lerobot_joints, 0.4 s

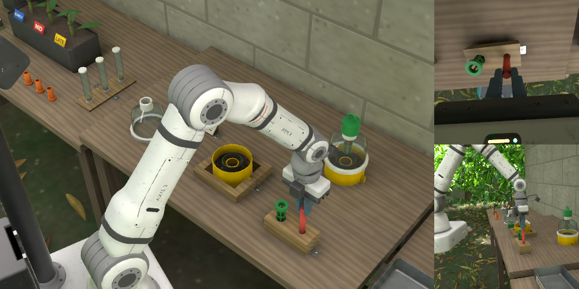R joints -2 29 111 0 39 -15, 553 20 148, 1 0 -100, 30 -95 0, 14. Torso joints 551. Camera -85 -791 1371, 32 64 -70, 88 -48 -4
{"j1.pos": -2.3, "j2.pos": 29.0, "j3.pos": 111.5, "j4.pos": 0.1, "j5.pos": 39.2, "j6.pos": -15.3, "grip.pos": 13, "t1.pos": 550.7}

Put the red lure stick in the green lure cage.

{"j1.pos": -7.0, "j2.pos": 20.5, "j3.pos": 109.7, "j4.pos": 0.0, "j5.pos": 49.5, "j6.pos": -10.5, "grip.pos": 9, "t1.pos": 550.6}
